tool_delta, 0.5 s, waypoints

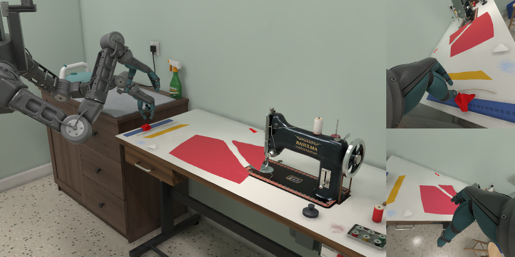R -207 473 1590, 0 100 0, 96 0 29, 96, tips 15 -12 123, 21 106 124, 4 106 125, -13 107 122. L -230 729 1958, 9 100 -1, -98 10 19, 6, tips 15 -31 124, 16 -62 125, 6 -43 74, -10 -40 66. Base. Camera 801, 0 38 93, 100 0 0

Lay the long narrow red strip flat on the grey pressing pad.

R500500500 L503510503501493428501t500501500i500499500m500500500r500500501 B500500500
